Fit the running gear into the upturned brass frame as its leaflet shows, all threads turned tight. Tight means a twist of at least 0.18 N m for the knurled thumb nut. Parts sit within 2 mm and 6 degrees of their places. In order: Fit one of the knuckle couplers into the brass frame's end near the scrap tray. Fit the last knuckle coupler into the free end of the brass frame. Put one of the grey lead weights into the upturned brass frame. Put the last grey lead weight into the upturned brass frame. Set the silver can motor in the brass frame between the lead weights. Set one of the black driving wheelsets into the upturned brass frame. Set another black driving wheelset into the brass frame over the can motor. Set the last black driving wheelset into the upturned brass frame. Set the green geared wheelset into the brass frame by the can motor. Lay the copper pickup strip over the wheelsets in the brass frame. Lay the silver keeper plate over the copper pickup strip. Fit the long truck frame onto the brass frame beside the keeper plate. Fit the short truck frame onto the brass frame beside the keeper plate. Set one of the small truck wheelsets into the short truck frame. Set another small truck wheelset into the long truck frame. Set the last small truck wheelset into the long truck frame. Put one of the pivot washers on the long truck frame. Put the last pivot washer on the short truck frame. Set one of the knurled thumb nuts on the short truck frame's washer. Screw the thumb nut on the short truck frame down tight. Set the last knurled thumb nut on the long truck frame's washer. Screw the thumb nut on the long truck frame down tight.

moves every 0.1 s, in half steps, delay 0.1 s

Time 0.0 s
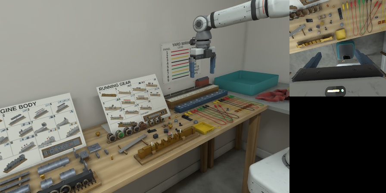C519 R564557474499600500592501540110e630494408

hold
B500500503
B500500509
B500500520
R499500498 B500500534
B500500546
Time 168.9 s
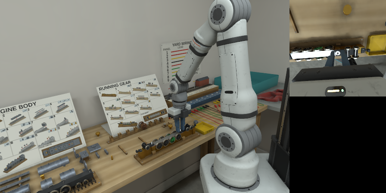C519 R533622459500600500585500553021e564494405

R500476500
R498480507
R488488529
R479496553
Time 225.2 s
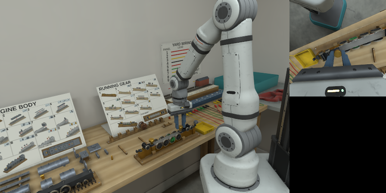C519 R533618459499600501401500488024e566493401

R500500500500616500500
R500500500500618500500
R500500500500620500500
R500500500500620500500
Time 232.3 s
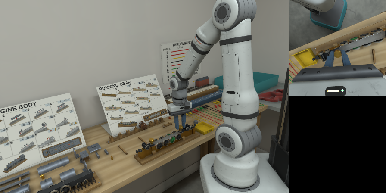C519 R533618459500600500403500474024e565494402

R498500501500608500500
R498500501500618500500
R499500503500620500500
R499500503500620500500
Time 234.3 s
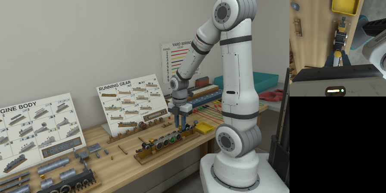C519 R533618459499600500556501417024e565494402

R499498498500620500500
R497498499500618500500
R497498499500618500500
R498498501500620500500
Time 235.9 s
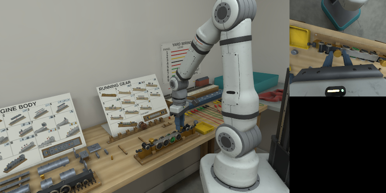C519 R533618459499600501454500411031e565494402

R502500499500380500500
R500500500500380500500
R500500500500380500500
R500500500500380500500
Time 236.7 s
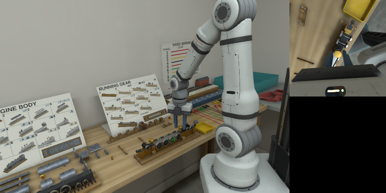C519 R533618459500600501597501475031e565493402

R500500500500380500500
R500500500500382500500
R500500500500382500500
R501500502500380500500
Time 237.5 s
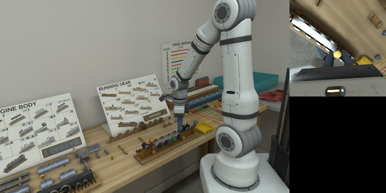C519 R533618459499600501503499600031e565494402

R500498500500380500500
R500498500500380500500
R500500500500380500500
R500500500502382499500
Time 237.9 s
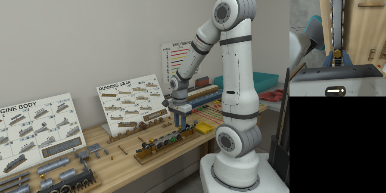C519 R533618459499600500424499565031e565494402

R497500499502382499500
R499500498500380500500
R500500500500388500469
R500500500500430500500
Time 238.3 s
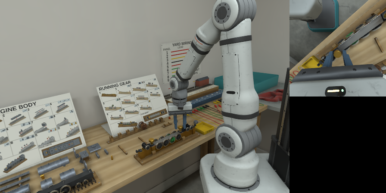C519 R533618459499600501401499484031e565494402

R500500500500474500500
R500500500
hold
hold
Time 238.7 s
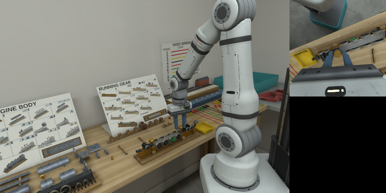C519 R533618459499600501404500472026e565494402

hold
hold
R500500500500508500500
R500500500500550500500
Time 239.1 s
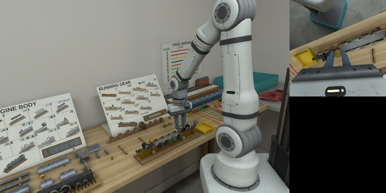C519 R533618459499600501403500474024e565494402

R500498500500596500500
R498498501500616500500
R498498501500618500500
R498498501500620500500
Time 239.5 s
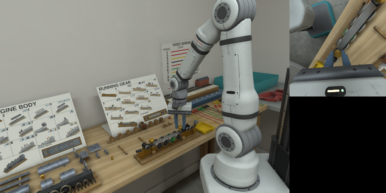C519 R533618459500600501414499550024e565494402

R498498501500620500500
R498498501500620500500
R498498501500620500500
R500498500500620500500
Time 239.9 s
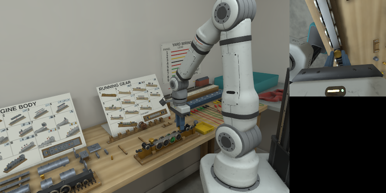C519 R533618459500600500486499599024e565494402

R500498500500620500500
R500498500500620500500
R500498500500620500500
R500498500500620500500
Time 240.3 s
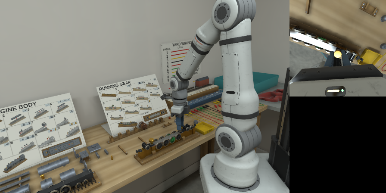C519 R533619459499600500569500573024e565494402

R500498500500620500500
R500498500500620500500
R500498500500620500500
R500498500500620500500
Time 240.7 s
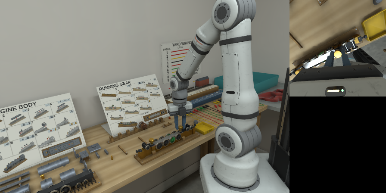C519 R533619459499600500600501492024e565494402

R500498500500618500500
R500498500500618500500
R500498500500620500500
R500498500500620500500
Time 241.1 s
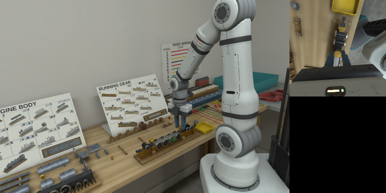C519 R533619459499600500556501417024e565494402

R500498500500620500500
R500498500500620500500
R500498500500620500500
R500498500500620500500
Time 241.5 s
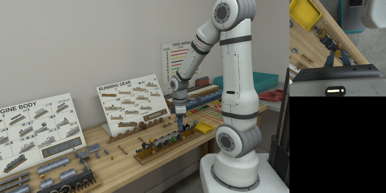C519 R533619459499600501470500404024e565494402

R500498500500612500500
R500498500500570500500
R499498498500526500500
hold
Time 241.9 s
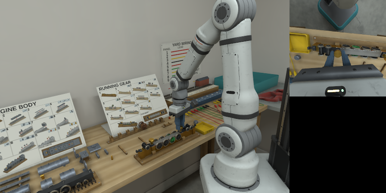C519 R533619459499600501425500433024e565494402

hold
R499498498500498500510
R499498498500498500507
hold
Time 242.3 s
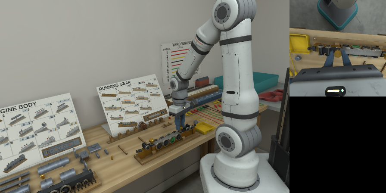C519 R533618459499600501426500433034e565493402

hold
R501500502500492500500
R500500500500452500500
R500500500500406500500
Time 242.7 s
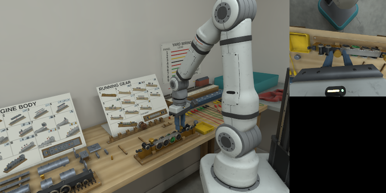C519 R533618459499600501437500423031e565493402

R500500500500384500500
R500500500500380500500
R500500500500380500500
R500500500499380498500
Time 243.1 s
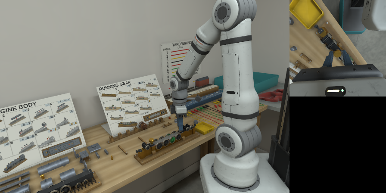C519 R533618459499600501519501402031e565494402

R502500499499380498500
R500500500500380500500
R501500502500382500500
R501500502500382500500
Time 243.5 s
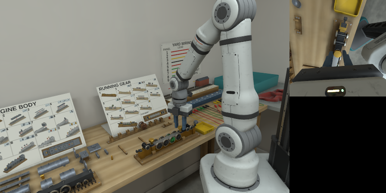C519 R533619459500600501589501454031e565494402

R500500500498380501500
R500500500500380500500
R500500500500380500500
R500498500500380500500
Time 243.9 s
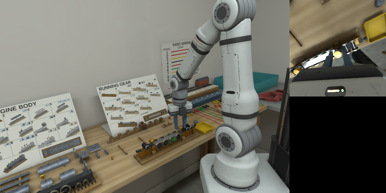C519 R533619459499600501591500540031e565494402

R500498500500380500500
R500500500500380500500
R500500500500380500500
R498500501500380500500
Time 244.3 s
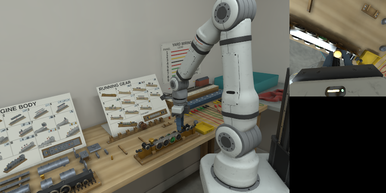C519 R533619459499600500525500597031e565494402

R500500500500380500500
R500500500500380500500
R500500500500382500500
R500500500500382500500
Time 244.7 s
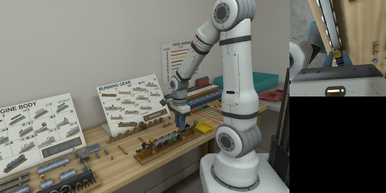C519 R533619459499600500440500580031e565494402

R500500500500380500500
R500498500500380500500
R500498500501380502500
R500500500501388502469
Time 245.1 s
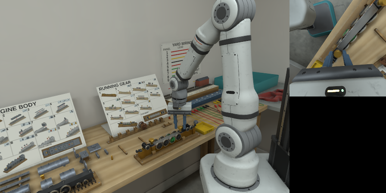C519 R533618459499600500400499503031e565494402

R500500500500430500500
hold
R500500500500496500500
hold
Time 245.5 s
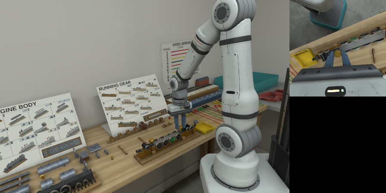C519 R533618459500600500404500472024e565494402

hold
R498500501500510500500
R498500501500550500500
R498500501500594500500
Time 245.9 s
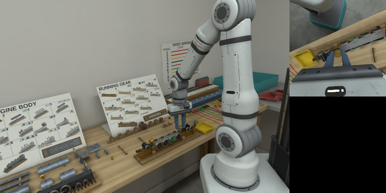C519 R533618459499600500401500487024e565494402

R498500501500616500500
R498500501500620500500
R498500501500622500500
R498500501500622500500
